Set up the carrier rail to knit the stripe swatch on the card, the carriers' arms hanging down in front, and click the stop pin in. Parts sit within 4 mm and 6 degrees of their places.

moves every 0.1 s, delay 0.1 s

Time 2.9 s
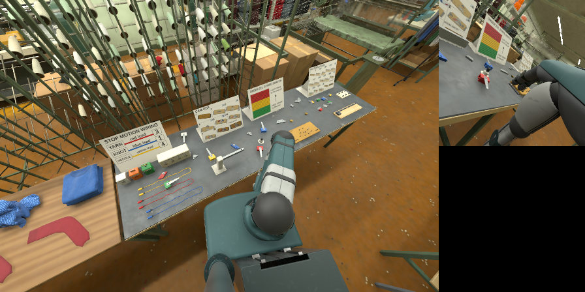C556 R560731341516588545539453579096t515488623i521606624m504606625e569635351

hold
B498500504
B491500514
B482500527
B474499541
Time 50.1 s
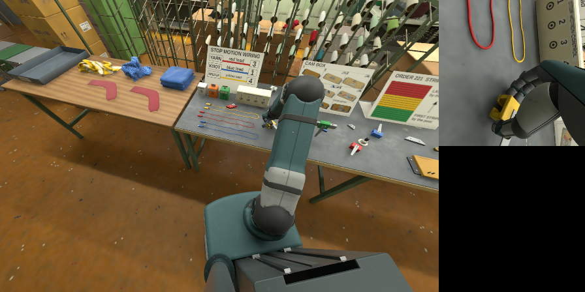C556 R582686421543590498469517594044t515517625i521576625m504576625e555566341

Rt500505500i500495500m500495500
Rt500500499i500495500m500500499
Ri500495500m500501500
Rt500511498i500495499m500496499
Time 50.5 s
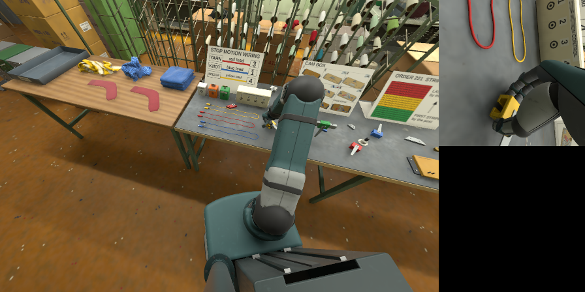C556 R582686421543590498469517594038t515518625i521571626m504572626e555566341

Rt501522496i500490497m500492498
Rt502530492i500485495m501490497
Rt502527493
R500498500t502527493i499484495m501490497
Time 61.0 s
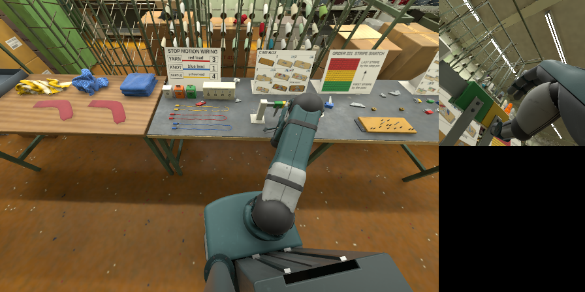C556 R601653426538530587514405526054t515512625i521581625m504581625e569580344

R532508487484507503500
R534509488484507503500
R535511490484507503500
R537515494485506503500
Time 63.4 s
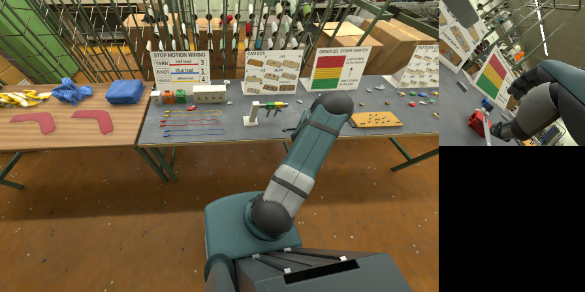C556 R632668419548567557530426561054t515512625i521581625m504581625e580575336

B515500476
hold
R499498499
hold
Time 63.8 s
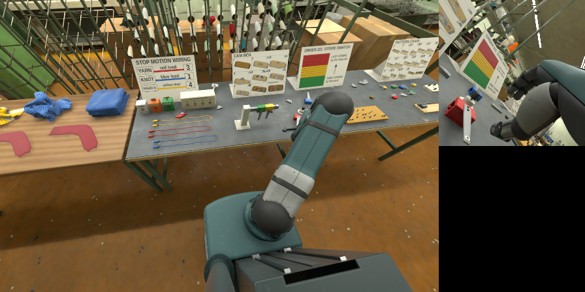C556 R632667419548567557530426561054t515512625i521581625m504581625e579575336

hold
R497502506497499501500 B500500500
R494504511494498502500
R491506517490497504500
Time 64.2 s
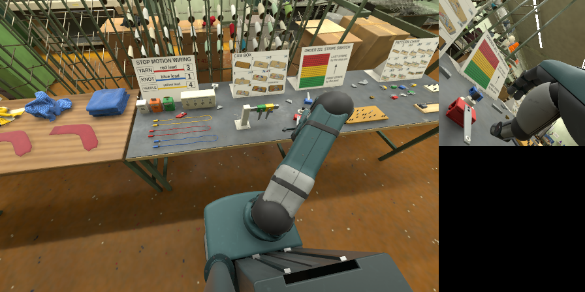C556 R631668420547568556530428562054t515512625i521581625m504581625e578574336

R489508521488496505500
R488510521488496504500
R489513518490496504500
R494516511494498503500
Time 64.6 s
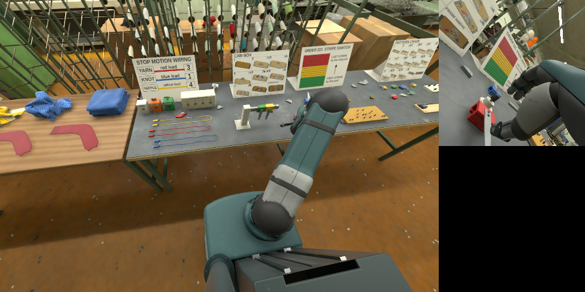C556 R627672428540579547530440574054t515512625i521581625m504581625e575574338

R498518504497499501500
R505512499498501501500
R512505495497502502500
R518501493495503503500
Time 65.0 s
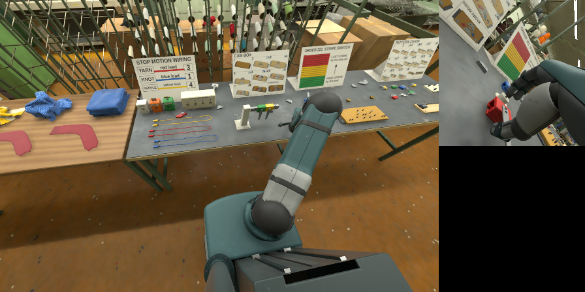C556 R626679430537583542531447579054t515512625i521581625m504581625e575578340

R522500493494503504500
R523501494494504504500
R523501497494503504500
R521501499495503503500
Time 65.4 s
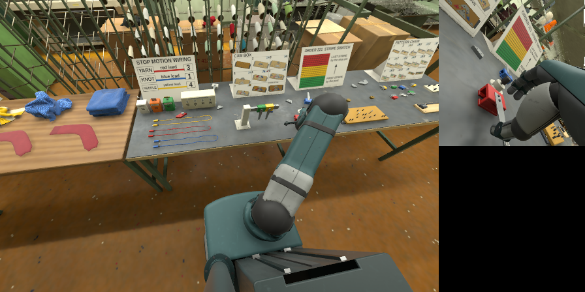C556 R635680427534588533537455581054t515512625i521581625m504581625e578578338

R517498500496502503500
R508488500496500501500
R499480501496498500500
R493484504492495498500
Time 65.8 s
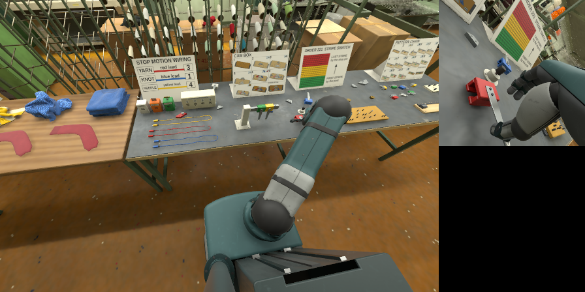C556 R641677427532591525541463584054t515512625i521581625m504581625e580576336

R491495507488492497500
R490501509486490496500
R489503509485489496500
R489502508486489497500
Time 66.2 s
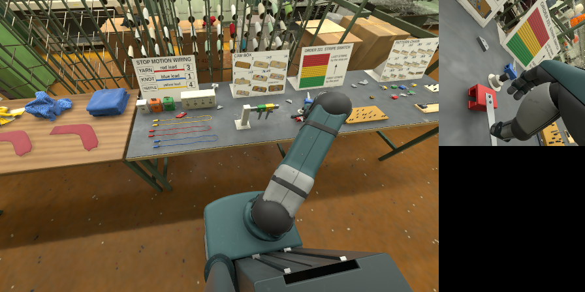C556 R637675430534593513528477593054t515512625i521581625m504581625e577576338

R489502509486489497500
R489502509486488497500
R489503508487488497500
R489502508487488497500
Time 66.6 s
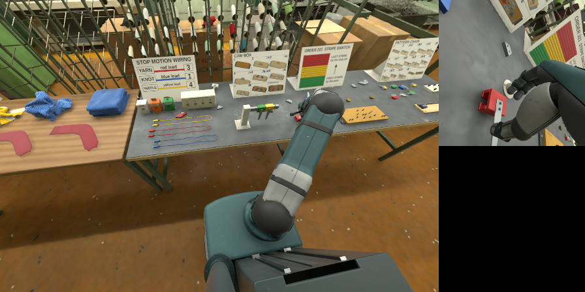C556 R633676433537593499510497599054t515512625i521581625m504581625e576580341

R489503508487487497500
R491503507489489498500
R493502505492492499500
R496500503496495499500
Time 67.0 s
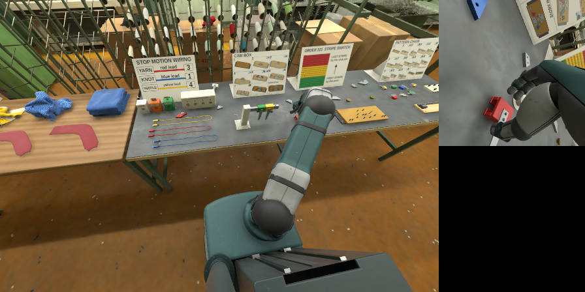C556 R629677435541591490493515599054t515512625i521581625m504581625e575585344

hold
hold
hold
R503504502500503502500
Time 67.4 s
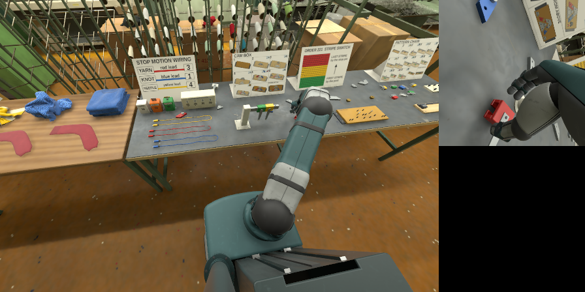C556 R629677436542590489490517598054t515512625i521581625m504581625e575585344

R507509503499505504500
R509513503500504503500
R509516502
R508515501500501500500
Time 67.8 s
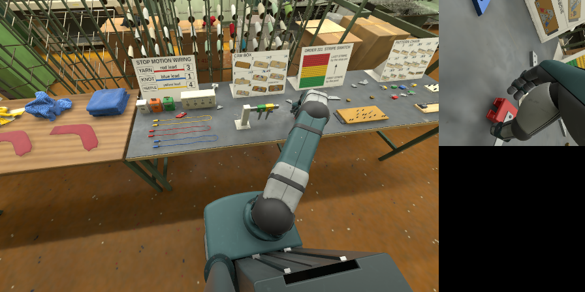C556 R631682437538591486494517598054t515512625i521581625m504581625e576591345

R507513502
R505508501
hold
Ri501501500
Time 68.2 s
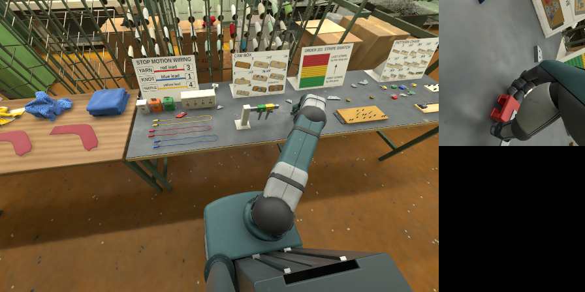C556 R634686437538591486495517598054t515512625i521581625m504581625e578597346

Rt500506500i501495500m500495500
R501502499500500500500
R500502499m500495500
R500501499t500504500i500495500m500495500
Rt500504500m500495500
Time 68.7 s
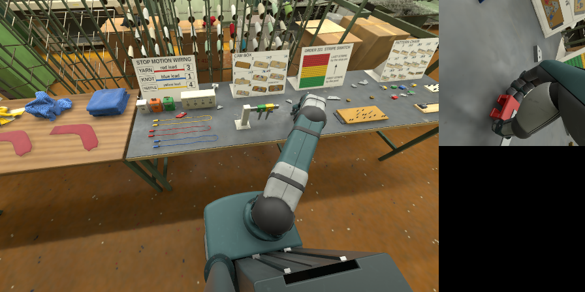C556 R634686438539591486495517598044t516517625i521576625m504576625e578597346

Rt500504500i500496500m500495500
Rt499500500i500496500m499500500
Ri500496500m500501500
Ri500496501
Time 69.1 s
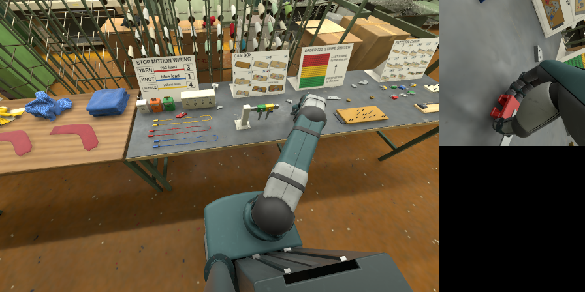C556 R634686437538591486495517598039t515519625i521572625m504573626e578597346

Rt501508499i500498500m500497500
Rt502518496i500493498m500494498
Rt503527493i500487496m500491498
Rt502527492i499484495m500491497
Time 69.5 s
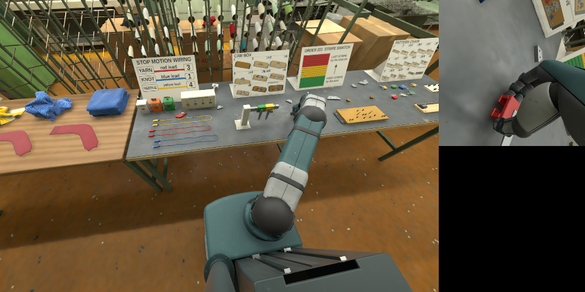C556 R634686437538591486495517598036t515520624i521571626m504572625e578597346

R500498500t502526493i499483495m500490497
R500489500
R500477500501501500500m501490497
R499471500506502498500
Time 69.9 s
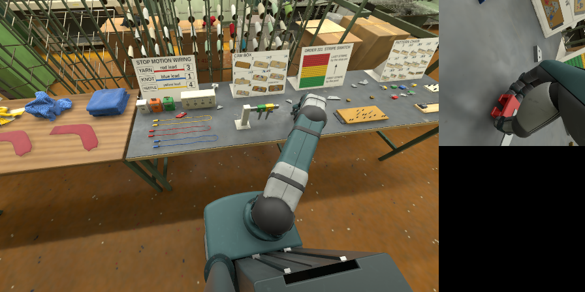C556 R634684437538591486495517598034t516522624i521570625m503572625e578595346

R497473500511503497500
R495480500514504497500
R494487500515505497500
R494490500516505497500
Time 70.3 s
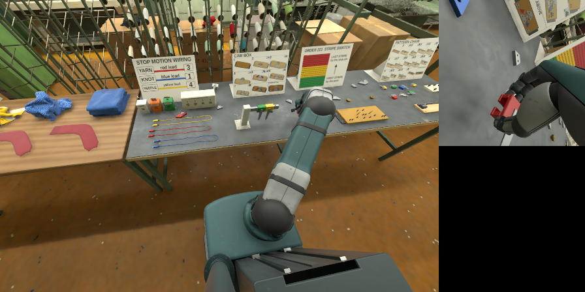C556 R633673438541591497500503600034t516522624i521570625m504572625e575582343

R494489500517504497500
R494489500517504497500
R494490500516503497500
R495491500516503498500
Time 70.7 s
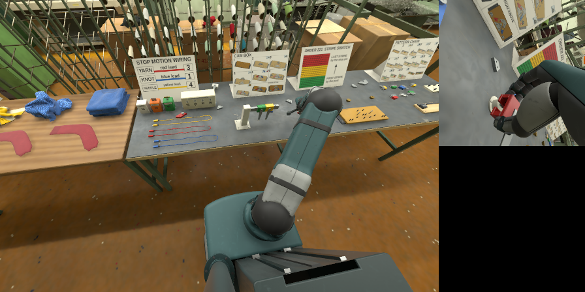C556 R630668439546586519507475596034t516522624i521570625m504572625e573574339

R495491500517503498500
R494490500517502498500
R494491501517502498500
R495492501517502498500
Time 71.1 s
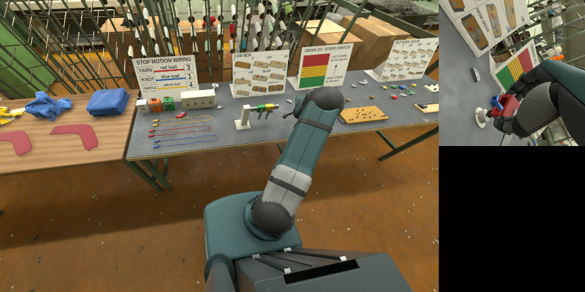C556 R627663439550578538510451587034t516522624i521570625m504572625e572573339

R495492500517501499500
R495492500514501499500
R496495500510500499500
R499498500506500499500
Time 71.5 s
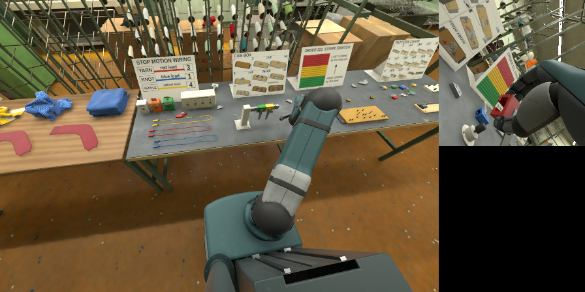C556 R626660440552567553510434574034t516522624i521570625m504572625e572574340

R500500500
hold
hold
B496500504
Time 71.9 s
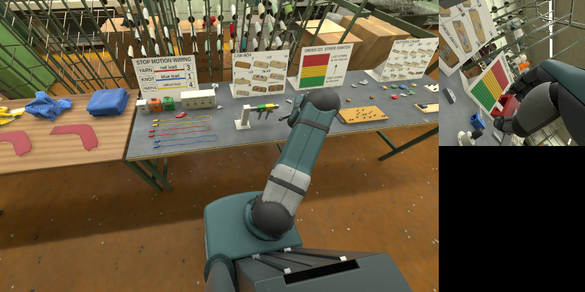C556 R625659440552564556510430571034t516522624i521570625m504572625e572575340

B484500514
B470499525
R499497497 B464499529
R499498499 B469499524
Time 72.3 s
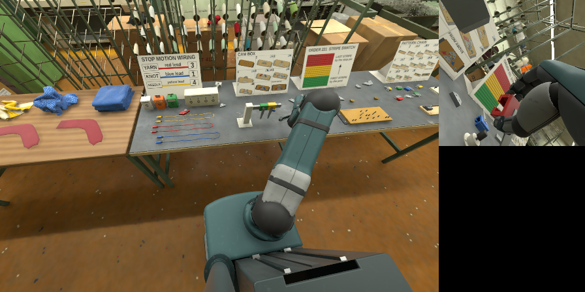C556 R625659440552564556509430571034t516522624i521570625m504572625e572575339

R500501502 B484500513
R501502502t501525493
hold
hold
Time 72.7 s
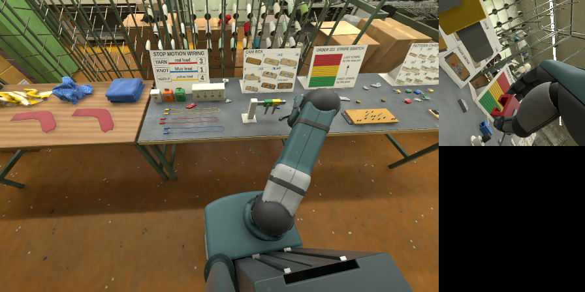C556 R625659440552564556509430571034t516522624i521570625m504572625e572575340

hold
hold
hold
hold
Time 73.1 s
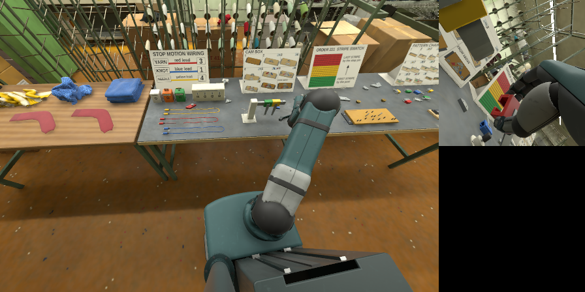C556 R625659440552564556510430571034t516522624i521570625m504572625e572575340

R497498499505500501500
R493497499510500501500
R490497499514499502500
R489496499517499502500
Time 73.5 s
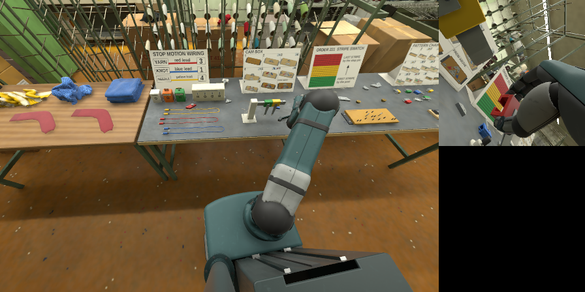C556 R623658440551559563510423563034t515522624i521570625m504572625e572577342

R489496499518498502500
R489496500518497503500
R488497500518497503500
R487497500519496502500
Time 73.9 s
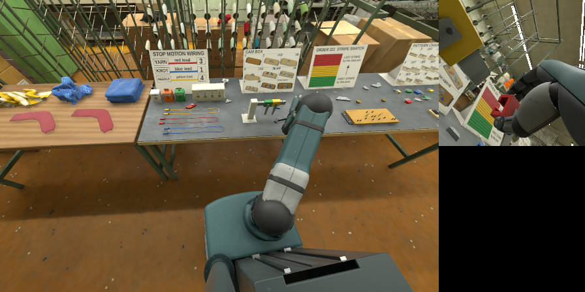C556 R619656440547545576512411544034t515522624i521570625m504572625e572582344

R487498500519495502500
R486500500517495502500
R484506499513496500500
R484511499509497498500
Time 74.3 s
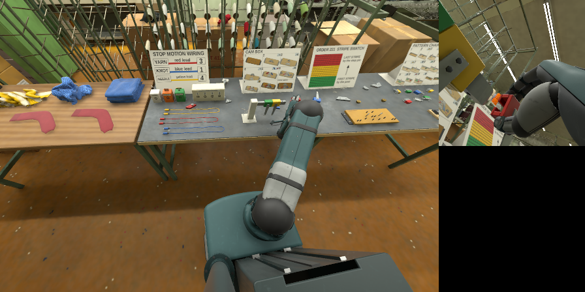C556 R613654441540524588513403520034t515522624i521570625m504572625e572592348

R490509500
R496503500
R499499500501500500500
hold
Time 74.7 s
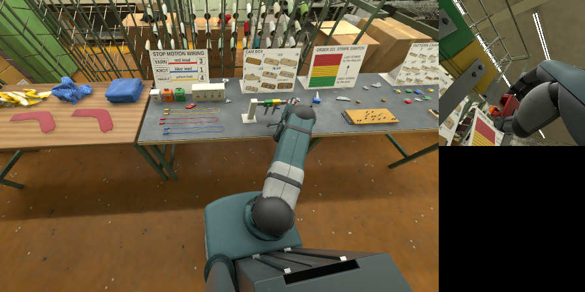C556 R608657440538516591511401513034t515522624i521570625m504572625e571598350

R500500500500500500500
hold
R497500500
R494501500499500499500
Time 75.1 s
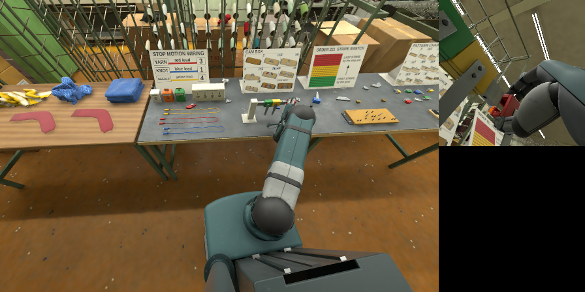C556 R608657440538515591511401512034t515522624i521570625m504572625e571599350

R493501500
R493500500500499499500
R493500500
R494500499500499500500
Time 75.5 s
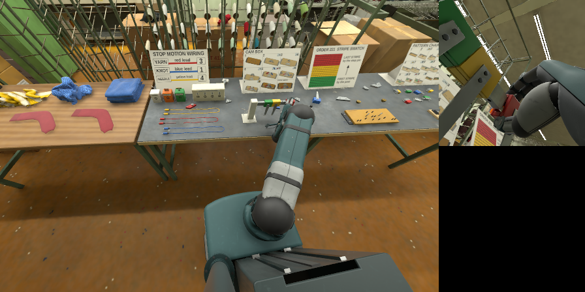C556 R606657441537516591510401513034t515522624i521570625m504572625e570598351

hold
hold
hold
R495500500500499500500
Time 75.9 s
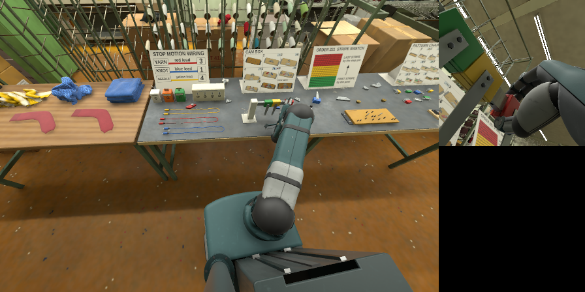C556 R604657440537516592510401513034t515522624i521570625m504572625e570598351

R489500500500498500500
R484501500500497500500
R481501499500497500500
R477500499501496501500
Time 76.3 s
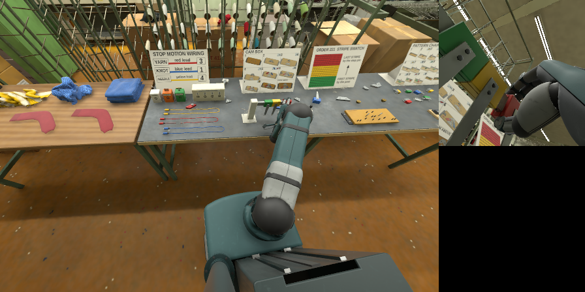C556 R600657440535516593510401513034t515522624i521570625m504572625e568597351

R473500499501495501500
R473500498500496500500
R475500499500496500500
R482500500501497500500
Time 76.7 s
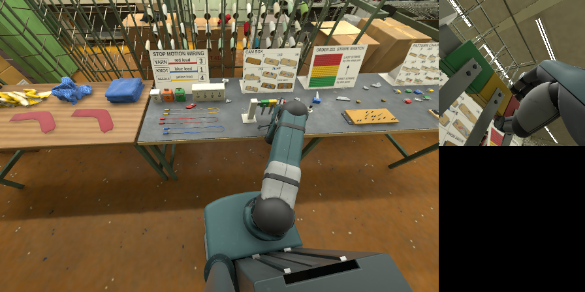C556 R589657439529515595510401513034t515522624i521570625m504572625e564596353

R489500500501498500500
R494500500
hold
hold
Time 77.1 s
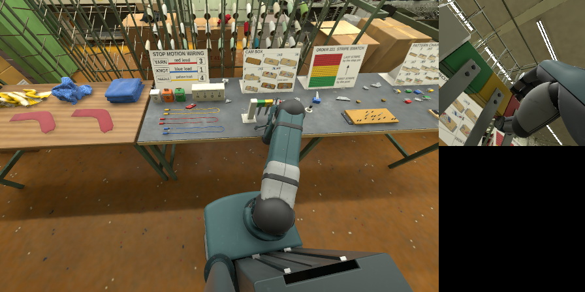C556 R584657439526515595510401513034t515522624i520570625m504572625e561595353

R499500500
hold
hold
R499500500
R500500500
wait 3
R499500500500500500500t500518496i500488497m500493498
Rt500505499i500496499m500498499
Rt500499500i500501500m500501500
Rt500497500i500503500m500503500
Rt500497500i500503500m500503500
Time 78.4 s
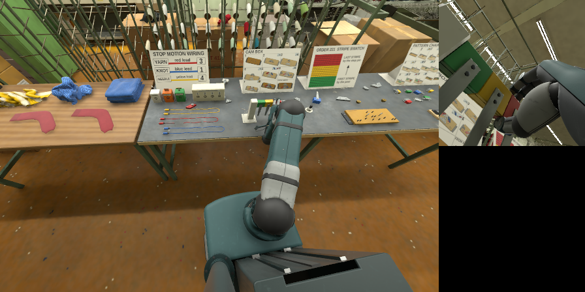C556 R585657439526515595510401512036t515521624i521572625m504573625e562595353

hold
Rt500498500
Rt500499500i500501500
R499500498t500505500i500496500m500495500
R496500491
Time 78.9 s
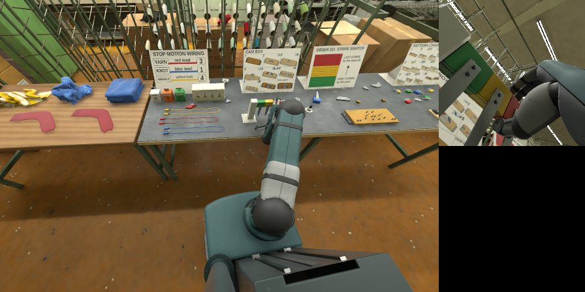C556 R584657439526515595510401512042t515518624i521575625m504576625e562595353

R494498484499500500500t500501500i500499500m500498500
R496490483496500501500t501507499i500496499m500499499
R500484486492501502500t501517496i500489497m500494498
R509488490489503502500t502524494i500485497m500492498
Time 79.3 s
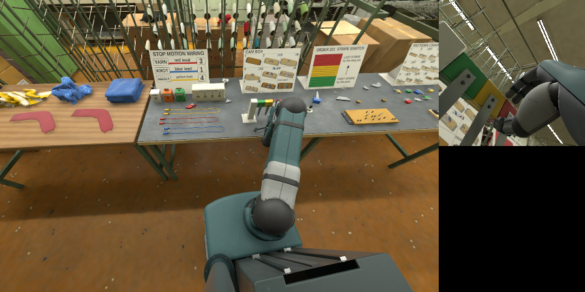C556 R583656434526517595511402515036t515522624i521572625m504573625e561590352

R517496493486504501500t500496501i500503501m500501501
R521501495484505501500t499488503i500508502m500502501
R523502495484505502500
R523502495484505502500
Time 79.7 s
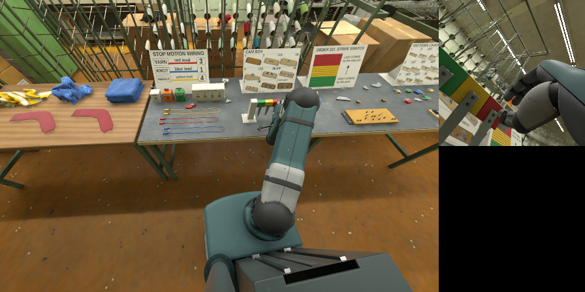C556 R589654430531537588514407534024t516529623i521567625m504570625e562577346

R523502495484505502500
R522501495485504502500
R521501495486504503500
R517501496488503502500
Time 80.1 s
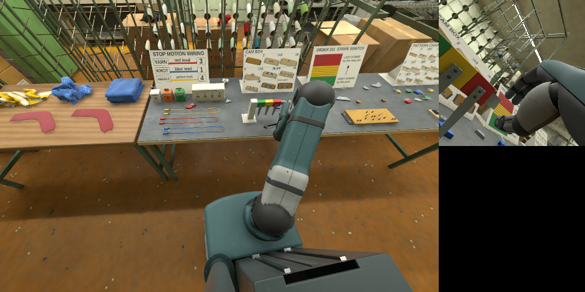C556 R599656428535556575520418553032t515523624i521570625m504570625e564568339

R513501497491502501500
R507501498495501501500
hold
hold
